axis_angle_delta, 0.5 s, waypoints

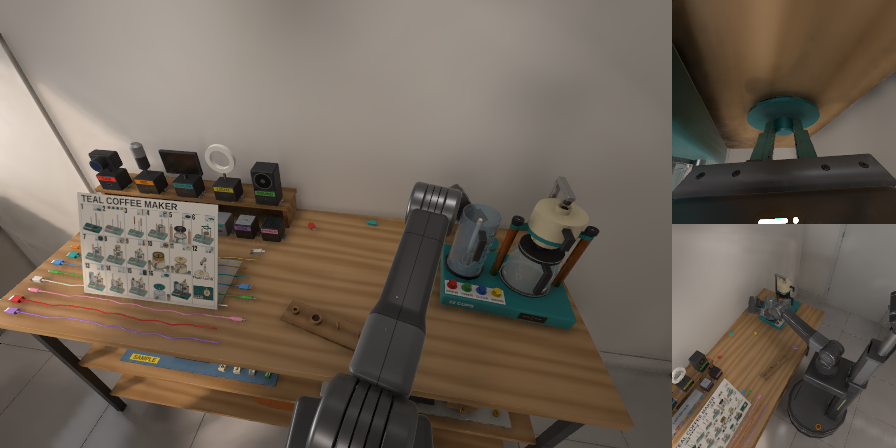R 811 -368 28, 17 -62 -76, 97 26 0, 24. Base. Camera -82 12 780, 76 12 -64, 15 -99 0

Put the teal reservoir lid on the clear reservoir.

position: -4.6 2.8 18.6; rotation: 0.20 0.00 -0.98 13.9; gripper: 0.0
base: 0.0 0.0 0.0
